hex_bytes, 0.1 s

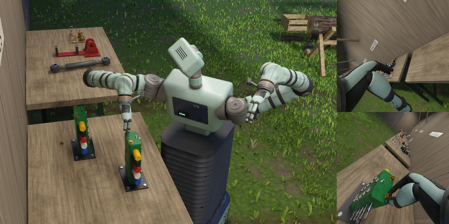R -136 922 1400, -1 100 -1, 8 0 -100, 2, tips 11 30 105, 14 50 106, 6 38 58. L 346 758 1261, -15 94 -29, 43 33 84, 81, tips 13 11 103, 20 -88 105, 5 -90 105. Base. Camera 1157, 2 51 86, 100 -4 0

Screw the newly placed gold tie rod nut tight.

800800800800800800FFF7DC73B8357DC8A9834800800800800800800800800800000800800800800800800800800800800800800
